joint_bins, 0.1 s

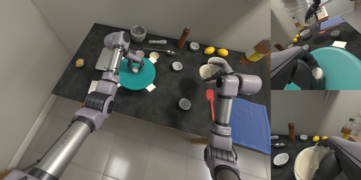R joints 24 20 97 16 -74 43, 628 -377 184, 28 34 -90, 84 -54 5, 96, tips 16 -11 123, 27 118 119, 5 114 123, -16 106 122, -39 98 105. L joints 55 -10 49 31 -96 -58, 634 56 140, -16 -3 -99, -26 97 1, 29, tips 15 -24 124, 22 -67 125, 5 -69 125, -12 -43 56, -28 -40 50. Torso joints 528. Base. Head 7 66. Camera 219 7 758, 40 5 -91, 12 -99 0

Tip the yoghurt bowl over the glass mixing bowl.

123 122 130 118 132 142 255 128 128 128 128 128 128 128 128 128 128 128 128 128 128 128 129 128 127 128 129 127 37 128 128 128 128 128 128 128 128 128 128 128 128 128 128 128 128 128 128 128 128 128
